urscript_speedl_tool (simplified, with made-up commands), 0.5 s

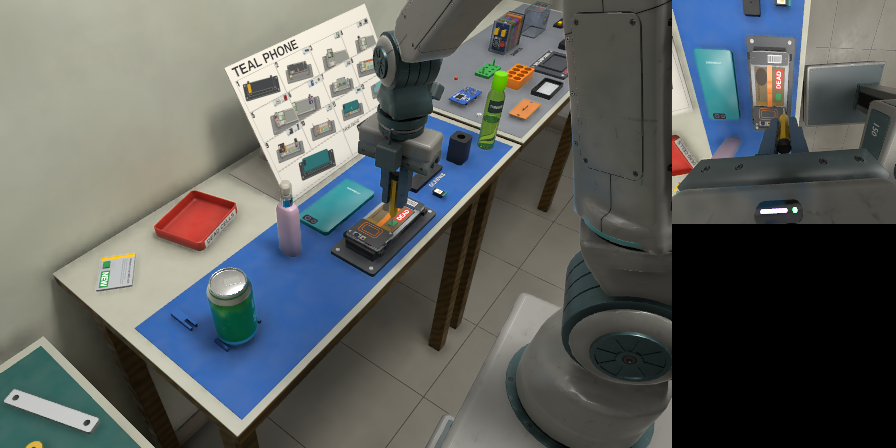R 91 506 632, 0 100 -1, 85 0 -52, 14. Base. Camera 1359, 0 67 75, 100 0 0

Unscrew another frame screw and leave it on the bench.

speedl(in_tool([-0.003, -0.003, 0.000, -0.01, 0.00, -2.13]), a=5)
rq_move(255)
set_base([0.000, 0.000, 0.000])
